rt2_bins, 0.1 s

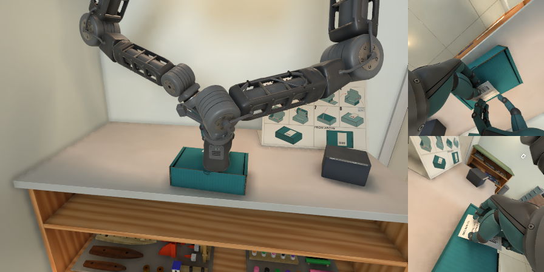R 68 -36 106, -7 3 -100, 5 100 2, 36, tips 15 21 124, 21 73 126, 4 72 125, -13 73 121. L 146 -31 106, -94 2 -34, -34 1 94, 0, tips 15 -40 124, 24 -51 125, 6 -51 125, -10 -43 56. Base. Camera 738 14 387, -92 -12 -36, -14 99 2

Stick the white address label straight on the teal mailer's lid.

0 128 130 126 128 128 128 158 128 128 128 128 128 128 128 128 128 128 128 128 128 128 128 128 128 128 255 128 128 128 128 128 128 128 128 128 128 128 128 128 128 128
